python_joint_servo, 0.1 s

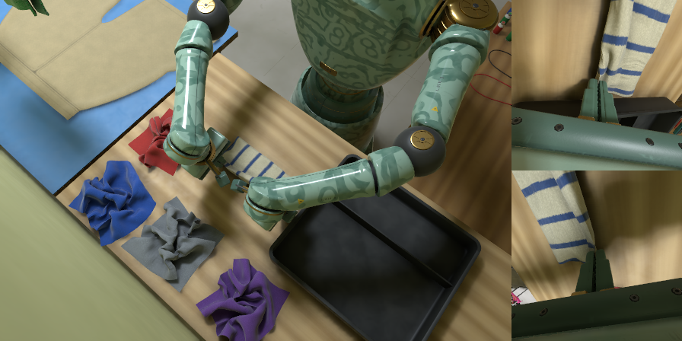R joints 97 -3 -95 36 144 -119 -10, 582 -31 37, -34 2 -94, 94 1 -34, 2. L joints 101 20 -101 61 143 -115 -12, 574 165 38, -33 1 -94, -94 0 33, 2. Torso joints 214. Base. Camera 856 304 933, -32 -26 -91, -65 76 1
right.servo_j([1.701, -0.058, -1.655, 0.628, 2.511, -2.081, -0.178])
right.gripper.move(0.002)
left.servo_j([1.765, 0.358, -1.756, 1.067, 2.502, -2.006, -0.217])
left.gripper.move(0.002)
torso.move(0.214)
base.move(0.000, 0.000, 0.000)

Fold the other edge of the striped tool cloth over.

right.servo_j([1.672, -0.119, -1.648, 0.493, 2.484, -2.084, -0.249])
right.gripper.move(0.000)
left.servo_j([1.739, 0.336, -1.748, 1.014, 2.484, -2.000, -0.251])
left.gripper.move(0.000)
